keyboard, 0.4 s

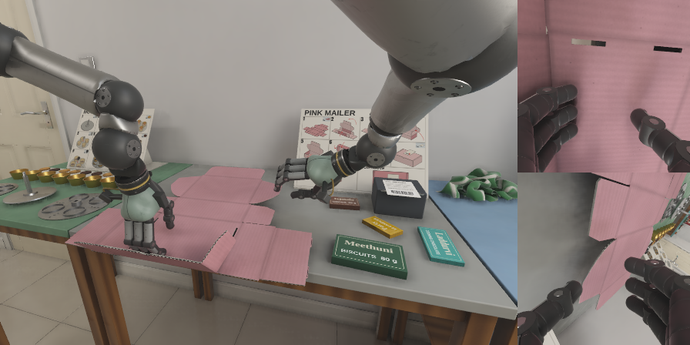R 72 247 627, -71 53 47, -68 -70 -23, 44, tips 0 -32 145, 23 30 146, 0 30 146, -23 30 147. L -230 315 517, 9 95 31, 25 -32 91, 54, tips 0 37 145, 23 -35 146, 0 -35 146, -23 -35 146. Base. Camera 1121, -1 31 95, 100 2 0

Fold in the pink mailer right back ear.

R> d18 r1 w28 k10 e15 j17 L> index 0 -1 1 middle 0 0 1
